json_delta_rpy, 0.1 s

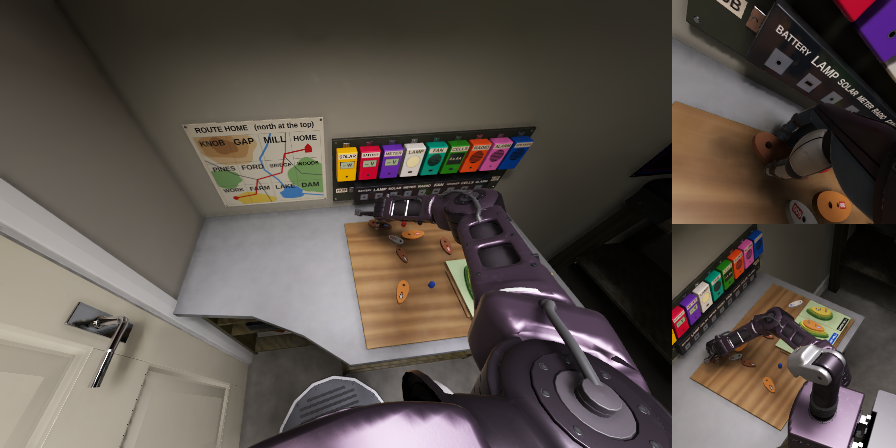R 595 -332 45, 0 0 -100, 83 -56 0, 27, tips 13 21 107, 20 61 105, 3 61 105, -11 71 102, -23 73 92. Base. Head -17 50. Camera 126 -25 684, 61 -19 -77, -29 -96 0

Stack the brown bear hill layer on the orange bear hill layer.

{"arm": {"position": {"x": -15.7, "y": -13.3, "z": 5.2}, "rotation": {"roll": 0.5, "pitch": -0.1, "yaw": -3.0}, "grip": 0.16}}
